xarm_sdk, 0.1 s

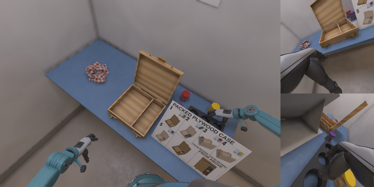R 421 -444 75, -6 6 -100, 69 72 0, 49, tips 15 15 124, 21 79 125, 4 79 125. L 364 324 92, -9 -15 -98, -93 36 3, 96, tips 15 12 123, 21 -106 124, 4 -106 125. Base. Camera 165 136 922, 52 -14 -84, -17 -98 6
right.set_servo_cartesian([421.3, -443.9, 75.1, -180.0, -4.8, 136.1])
right.set_gripper_position(436)
right.move_thumb(15.3, 14.9, 124.0)
right.move_index(21.1, 79.2, 125.2)
right.move_middle(4.1, 79.0, 124.9)
left.set_servo_cartesian([364.4, 323.9, 92.4, 178.5, -9.9, -111.1])
left.set_gripper_position(850)
left.move_thumb(15.2, 12.0, 123.1)
left.move_index(21.2, -105.6, 124.2)
left.move_middle(4.1, -106.2, 125.3)
base.move(0.0, 0.0, 0.0)

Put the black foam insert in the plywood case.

right.set_servo_cartesian([421.3, -443.9, 67.1, -180.0, -4.8, 136.6])
right.set_gripper_position(438)
right.move_thumb(14.6, 14.6, 123.8)
right.move_index(21.1, 79.4, 125.2)
right.move_middle(4.1, 79.2, 124.9)
left.set_servo_cartesian([364.5, 323.7, 92.4, 178.5, -9.9, -111.1])
base.move(0.0, 0.1, 0.0)
